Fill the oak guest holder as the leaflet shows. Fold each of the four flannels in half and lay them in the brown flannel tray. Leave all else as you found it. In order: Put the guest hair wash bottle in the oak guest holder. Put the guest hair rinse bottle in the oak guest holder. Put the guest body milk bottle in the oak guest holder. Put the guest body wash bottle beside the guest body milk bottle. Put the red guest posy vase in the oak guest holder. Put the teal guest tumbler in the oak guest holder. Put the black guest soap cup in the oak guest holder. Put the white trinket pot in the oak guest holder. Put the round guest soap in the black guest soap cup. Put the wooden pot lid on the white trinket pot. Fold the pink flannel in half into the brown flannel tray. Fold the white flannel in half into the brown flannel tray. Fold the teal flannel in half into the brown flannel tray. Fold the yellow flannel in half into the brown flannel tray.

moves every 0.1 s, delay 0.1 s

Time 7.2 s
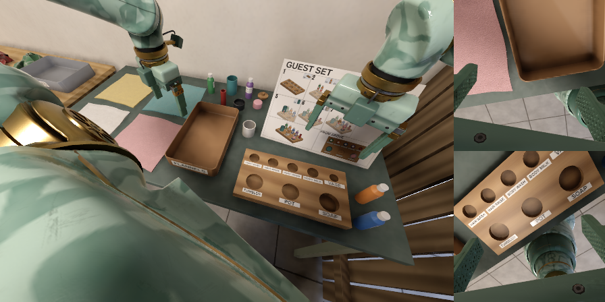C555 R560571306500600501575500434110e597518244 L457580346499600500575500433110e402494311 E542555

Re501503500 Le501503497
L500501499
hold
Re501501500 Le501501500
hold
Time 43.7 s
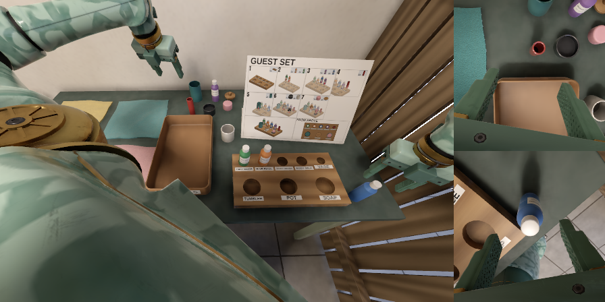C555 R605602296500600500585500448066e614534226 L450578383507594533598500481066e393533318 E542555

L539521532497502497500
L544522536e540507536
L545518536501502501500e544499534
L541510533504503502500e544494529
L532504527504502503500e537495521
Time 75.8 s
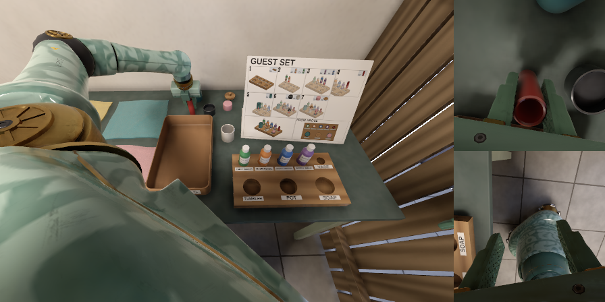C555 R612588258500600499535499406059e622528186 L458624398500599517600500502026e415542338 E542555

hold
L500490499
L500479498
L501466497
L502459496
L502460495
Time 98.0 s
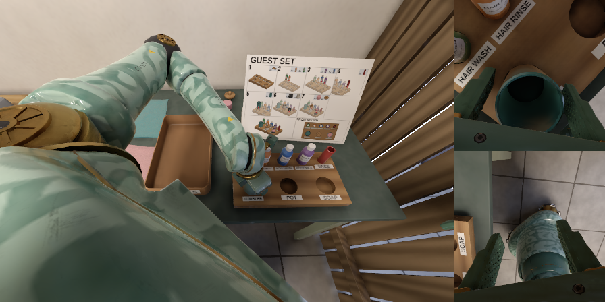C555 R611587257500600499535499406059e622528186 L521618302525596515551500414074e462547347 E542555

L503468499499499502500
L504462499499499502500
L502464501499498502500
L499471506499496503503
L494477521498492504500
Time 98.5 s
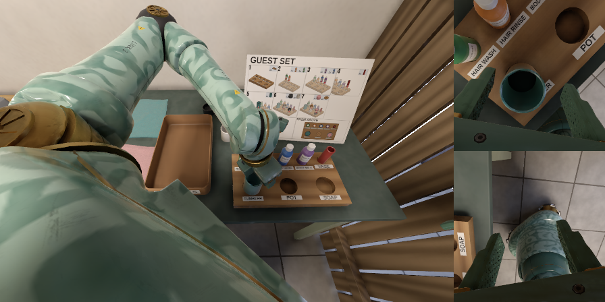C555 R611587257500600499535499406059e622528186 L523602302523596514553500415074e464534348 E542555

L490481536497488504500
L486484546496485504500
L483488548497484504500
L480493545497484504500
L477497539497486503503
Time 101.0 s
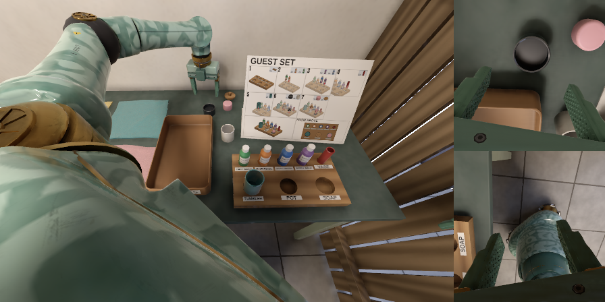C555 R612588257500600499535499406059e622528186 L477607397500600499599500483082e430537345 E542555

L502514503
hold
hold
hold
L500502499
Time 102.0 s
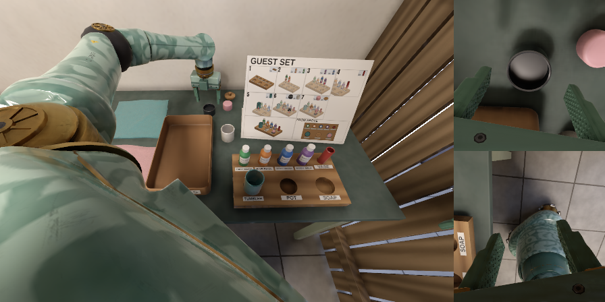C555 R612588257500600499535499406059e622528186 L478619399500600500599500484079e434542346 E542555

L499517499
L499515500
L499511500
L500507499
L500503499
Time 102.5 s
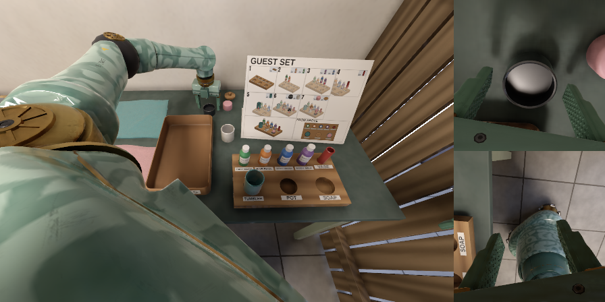C555 R612588257500600499535499406059e622528186 L478627399500600500599500484079e436546346 E542555

hold
hold
L500500500500500500495
hold
L500499499500500500495
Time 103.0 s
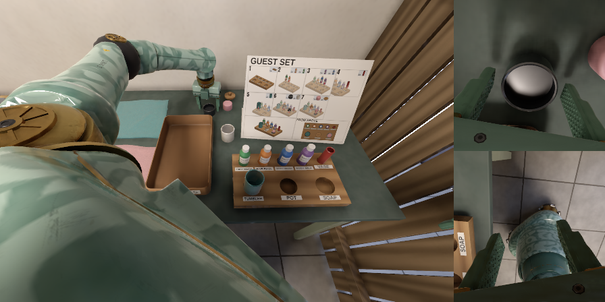C555 R612588257500600499535499406059e622528186 L478628399500600500599500484074e436546346 E542555

hold
L500499500500500500495
L500500500
L500500500500500500495
hold
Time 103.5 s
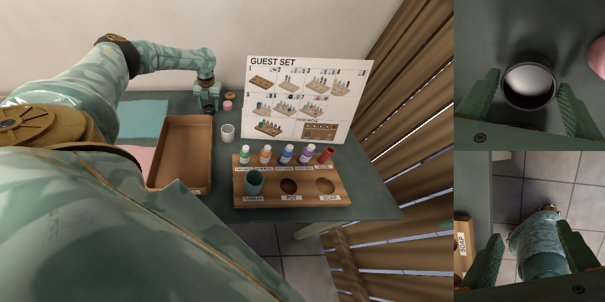C555 R612588257500600499535499406059e622528186 L478628399500600500599500484059e437546346 E542555

L499499499500500500495
hold
hold
L500499500
L500499500500500499495
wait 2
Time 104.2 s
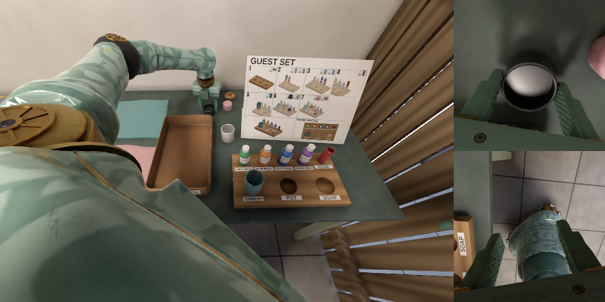C555 R612588257500600499535499406059e622528186 L478628399500600500599500484057e436546346 E542555

hold
L500490499
L500479499500500501500
L500467498e493482500
L500460497
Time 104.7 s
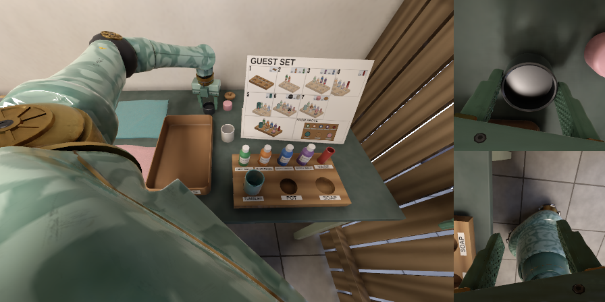C555 R612588257500600499535499406059e622528186 L478624398500600500599500484057e435544345 E542555

L499460496
L499465494
L501472486500500500500
L502478477
L504481466
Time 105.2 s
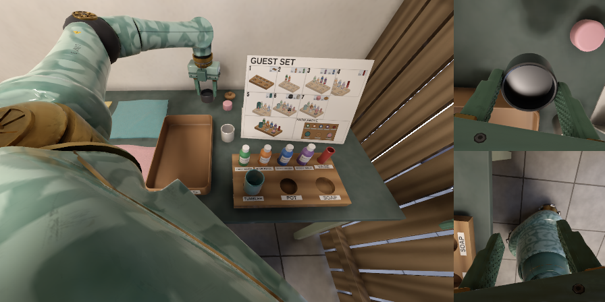C555 R611588257500600499535499406059e622528186 L478607396500600500599500484057e429536344 E542555

L505482458
L507484452
L508486449
L509488447
L509489448
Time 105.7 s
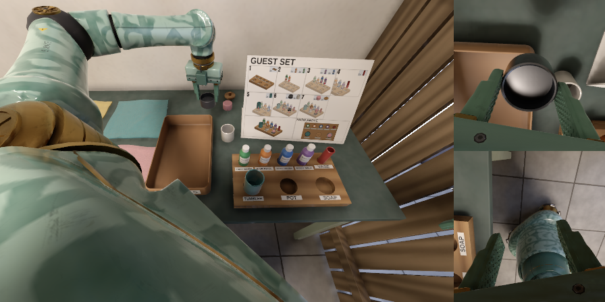C555 R611588257500600499535499406059e622528186 L481597373500600501599500484057e418533339 E542555

L510491451
L512493455
L516494462
L521495467e515492508
L527497470e524489511
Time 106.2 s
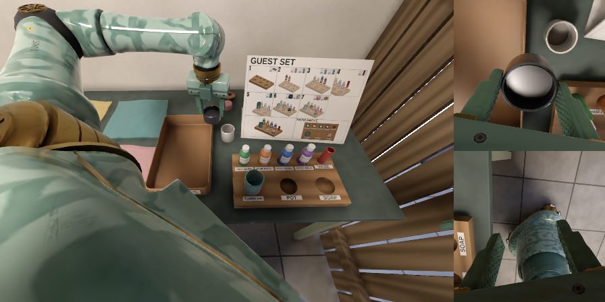C555 R611588257500600499535499406059e622528186 L486593351500600501599501484057e416532339 E542555

L533497473500499500500e532487513
Re500502500 L538497474
L542497476500499499500
L545497477499499499500
L547497478
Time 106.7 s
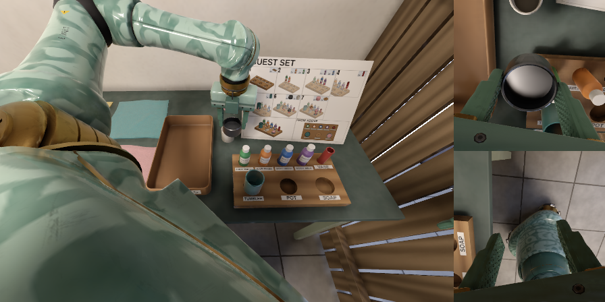C555 R612589258500600499535499406059e622529187 L506592336499600501599501485057e435527345 E542555

L547498477500499499500
L546498478500499499500
L545498478500499499500
L544499478500499499500
L546501477500498499500
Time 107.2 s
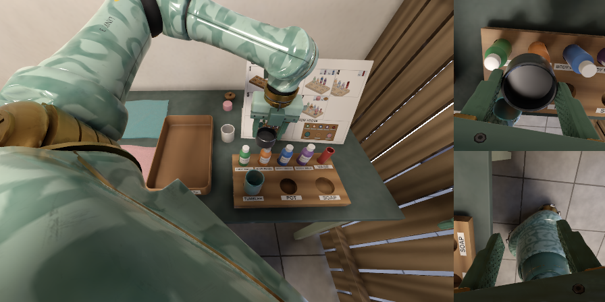C555 R612588258500600499535499406059e622529186 L530591324499600500599501487057e463523346 E542555

L548502477
L549502477500498499500
L549503478
L548505479500499499500
L546506480500498499500
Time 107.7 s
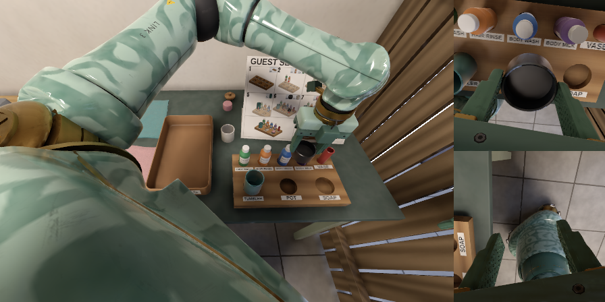C555 R612588258500600499535499406059e622529186 L555592313499600500600501490057e489522338 E542555

L541506482
L535507485500499499500
L525507490
L516509495
L510515498
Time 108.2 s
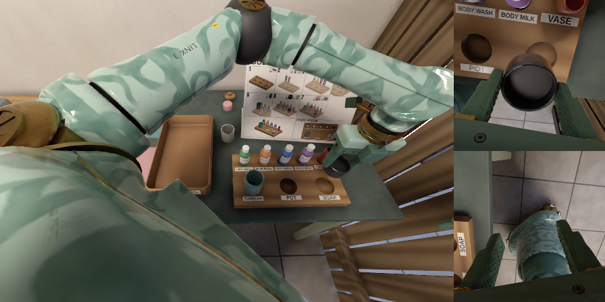C555 R612588258500600499535499406059e622529187 L575596304499600500600501492057e508527326 E542555

L506521498
L504527498
L504529499
L503529499
L502527499
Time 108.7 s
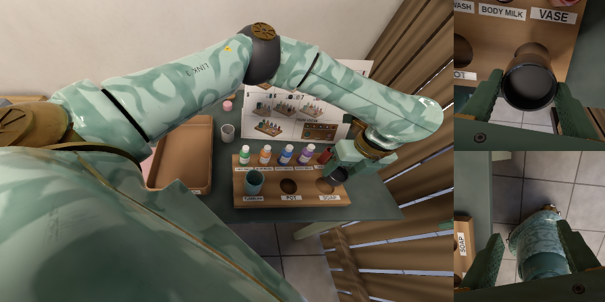C555 R612588258500600499535499406059e622529186 L578609303499600500600501493057e512535323 E542555

L501521500
L501514499
L500506499
hold
hold
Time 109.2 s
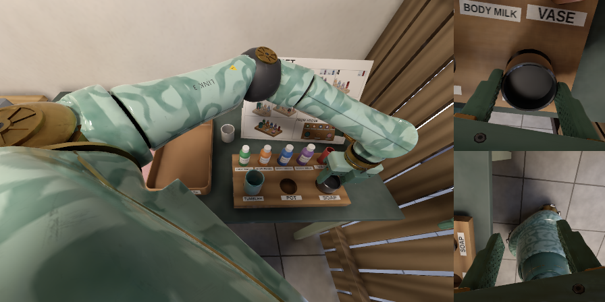C555 R612588258500600499535499406059e622529186 L579619303500600500600500492057e513542321 E542555

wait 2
L500500500
L500501501
L500503500
L500504500
L500504500
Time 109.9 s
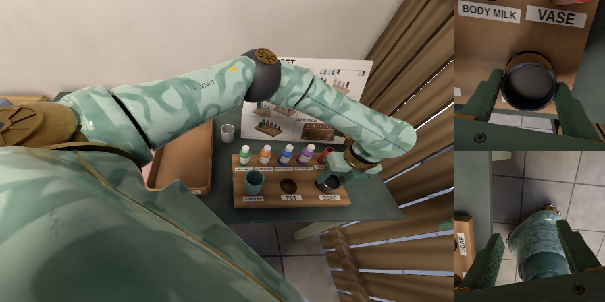C555 R612588258500600499535499406059e622529186 L579619303500600500600500492057e513543321 E542555

L499504500
L499505500
L499505500
L500505499
L500504499
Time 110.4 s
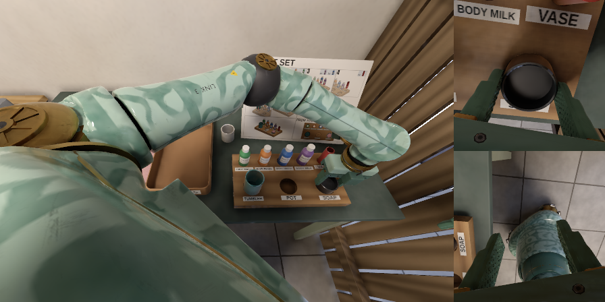C555 R612588258500600499535499406059e622529186 L579622303500600500600500493057e513545321 E542555

L499504500
L499504500
hold
hold
hold
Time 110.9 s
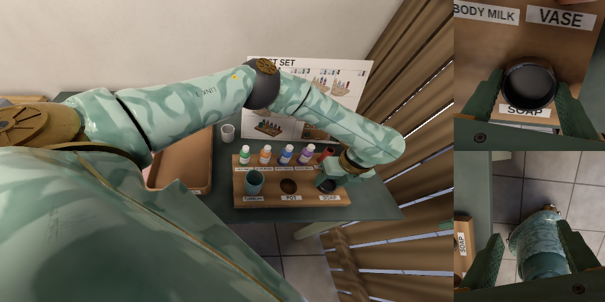C555 R612588258500600499535499406059e622529186 L579625303500600500600500492057e513546320 E542555

L500500500500500500519
hold
hold
hold
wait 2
L499490500
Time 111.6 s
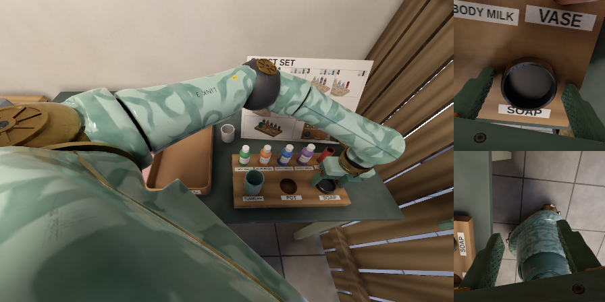C555 R612588258500600499535499406059e622529186 L579625303500600500600500492076e513546320 E542555

L499479500
L498466500
L497458500
L496457500499501500500
L495462500
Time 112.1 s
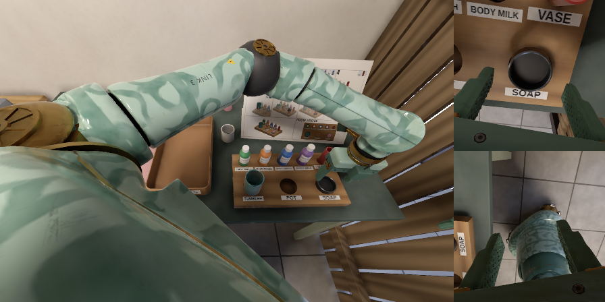C555 R612588258500600499535499406059e622529186 L579612303500600501600500492076e512538323 E542555

L493472501500502500500
L489482503
L481489508501504500500
L472491512501506500500
L464492517501507500500
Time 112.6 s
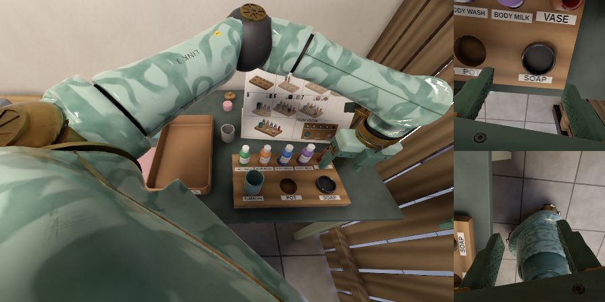C555 R612588258500600499535499406059e622529187 L574599305501600501599500488076e506529328 E542555

L458493520502508501500
L454494522502509501500
L453496523502510500500
L453497524502510500500
L453497525502510500500
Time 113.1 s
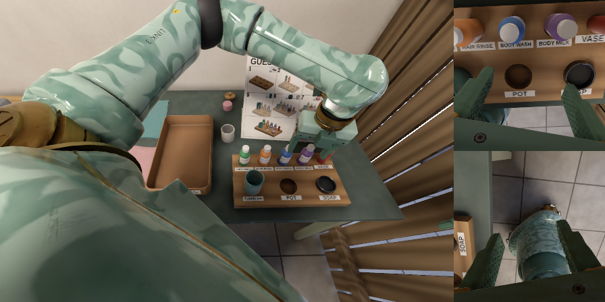C555 R612588258500600499535499406059e622529186 L555595314501600503597500475076e486525340 E542555

L456498525502510500500
L458499526502510500500
L459500528502510500500
L460501530502510500500
L460503532502511500500
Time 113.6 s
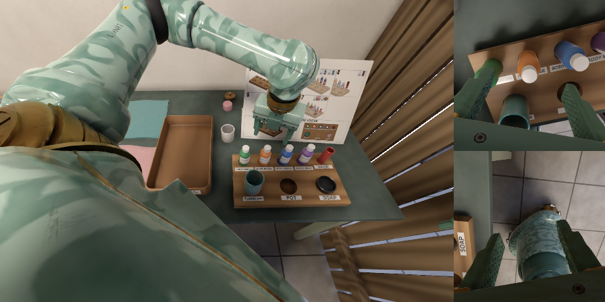C555 R612588258500600499535499406059e622529186 L529594329504600507590499456076e459527347 E542555

L460504533503511500500
L461504533503511499500
L464504533502510499500
L468506531502509500500
L473507528502508500500
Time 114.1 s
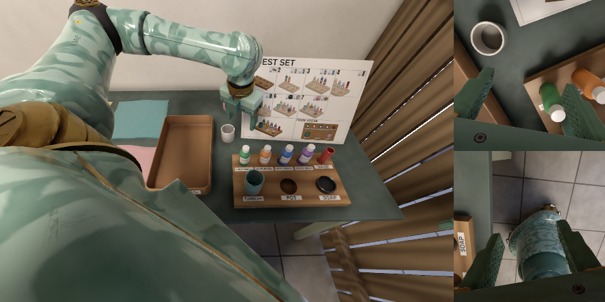C555 R612588258500600499535499406059e622529186 L511596344508599509580499440076e433532345 E542555

L482509522501506500500
L489512517501504500500
L494522513500503500500
L497530510
L499530508
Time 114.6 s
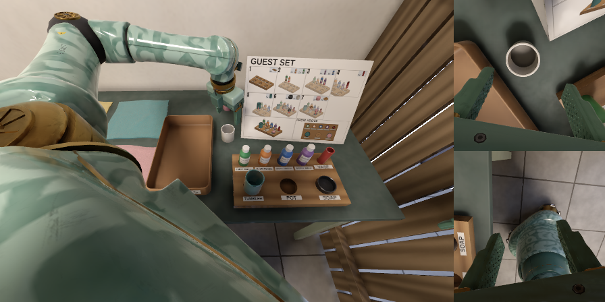C555 R612588258500600499535499406059e622529186 L500602357509599510573500431076e424537342 E542555

L499524505
L499514502
hold
L500500499
hold
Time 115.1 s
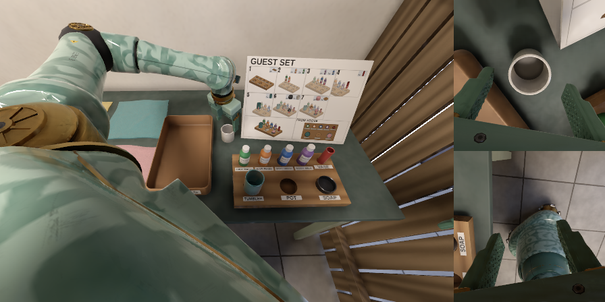C555 R612588258500600499535499406059e622529186 L499614360509599509572500431076e425540343 E542555

hold
L500502500
L501506500501501500500
L501510500
L501514501
L501517501
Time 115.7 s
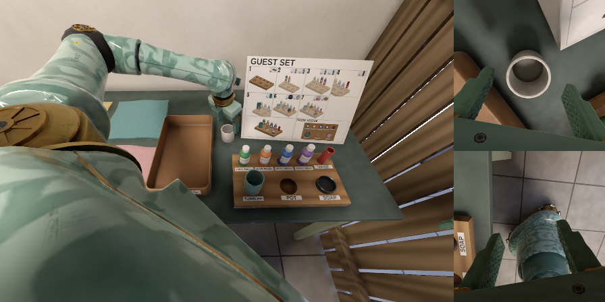C555 R612588258500600499535499406059e622529186 L500616360509599510572500430076e426541343 E542555

L501518501
L501517501
L501515501500500499497
L501511500
L501507500
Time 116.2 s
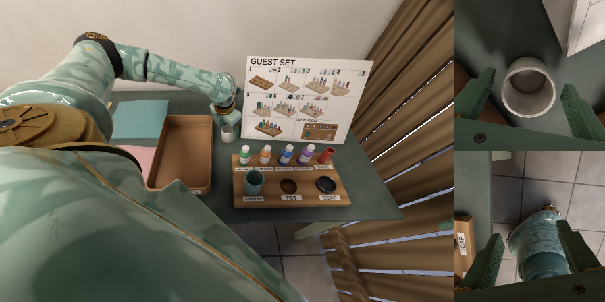C555 R612588258500600499535499406059e622529186 L500626360510599510572500430073e428545344 E542555

L500504500
hold
hold
hold
L500499500500500500496
hold
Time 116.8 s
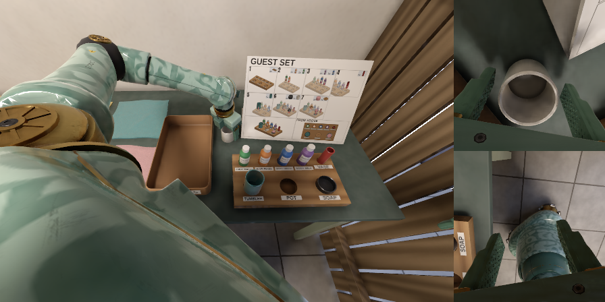C555 R612588258500600499535499406059e622529186 L500628360510599510572500430073e429546344 E542555

L500499500500500500496
hold
L500500499500500500496
hold
L500500500500500500496
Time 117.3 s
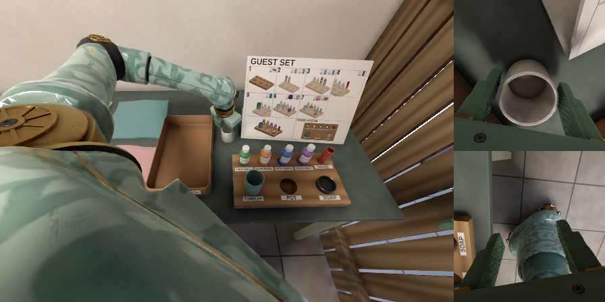C555 R612588258500600499535499406059e622529186 L501628360510599510572500430061e429546344 E542555

L500499500
L499499500500500500496
hold
L500499499500500500496
hold
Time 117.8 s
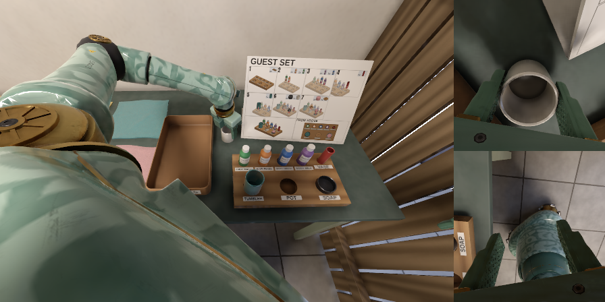C555 R612588258500600499535499406059e622529186 L500628360510599510572500430054e429546344 E542555

hold
hold
L499491500
L499481499
L499469498
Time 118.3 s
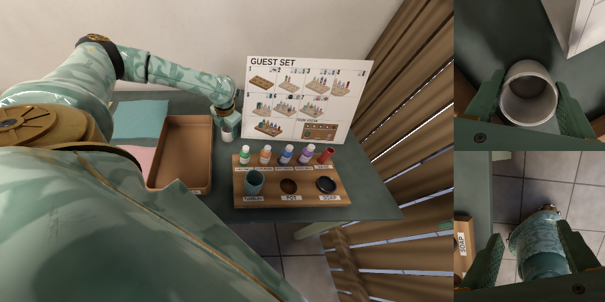C555 R612588258500600499535499406059e622529186 L500625360510599510572500430053e429545343 E542555

L499460496
L499456495500499501500
L500457494500498501500
L505461488500497500500
L512465481500496500500
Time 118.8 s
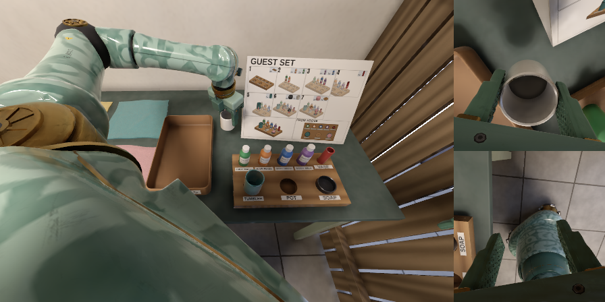C555 R612588258500600499535499406059e622529186 L501605358510599511573500432053e425539343 E542555

L521470473500495500500e519483507
L527474467500494500500
L530483465500493500500
L530491466499492500500
L531497467499492500500
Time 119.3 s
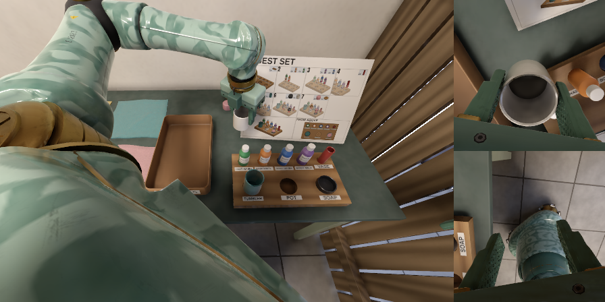C555 R611587257500600499535499406059e622529186 L511591344509599512579501439053e435530346 E542555

L532498467499492500500
L534499467500492500500
L534499466500491499500
L534500465500491499500
L533501463499491499500
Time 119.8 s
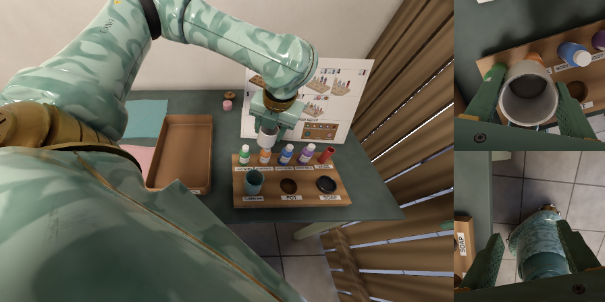C555 R611587257500600499535499406059e622529186 L531591325506599513589501454053e460524347 E542555

L533504461499490499500
L532508461500490499500
L528512466500492500500
L521514474500495500500
L511517486499497499500
